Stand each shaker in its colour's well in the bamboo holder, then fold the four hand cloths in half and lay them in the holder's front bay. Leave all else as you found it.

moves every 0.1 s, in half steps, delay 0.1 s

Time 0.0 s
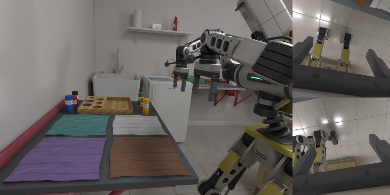C514 R551547501500600500477500597110e609466536 L559536415500600500477500597110e576499347

hold
E510509
E536530
E568557
E592578
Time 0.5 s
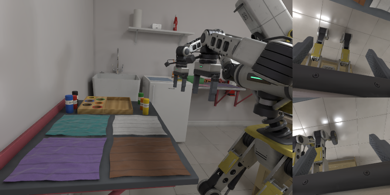C514 R551547501500600500477500597110e609466536 L559536415500600500477500597110e576499347

E598583
E581569
E550543
hold
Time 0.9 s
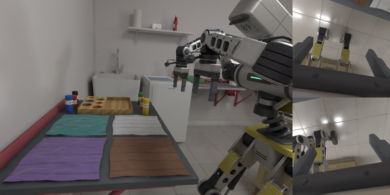C514 R551547501500600500477500597110e609466536 L559536415500600500477500597110e576499347

hold
hold
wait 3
B500500499
B500500493
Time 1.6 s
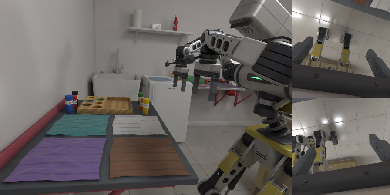C514 R551547501500600500477500597110e609466536 L559536415500600500477500597110e576499347

B500500483
B500500472
R502500502 L500500502 B500500461
B500500451
